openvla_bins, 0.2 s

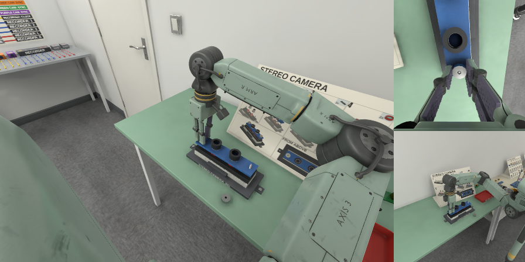R 24 15 574, 0 76 65, -75 43 -51, 24. Base. Camera 477, 0 -76 -64

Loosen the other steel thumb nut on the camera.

128 128 128 128 178 170 73 128 128 128
